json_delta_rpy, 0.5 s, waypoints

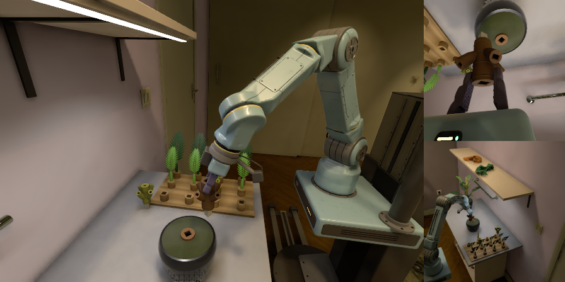R 531 364 1024, 35 6 -94, -10 99 2, 33. Base. Camera 470 763 1313, 13 -91 -38, -99 -15 3

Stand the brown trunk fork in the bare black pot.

{"arm": {"position": {"x": -14.9, "y": 36.9, "z": -7.8}, "rotation": {"roll": -0.3, "pitch": -1.0, "yaw": -11.7}, "grip": 0.00}}
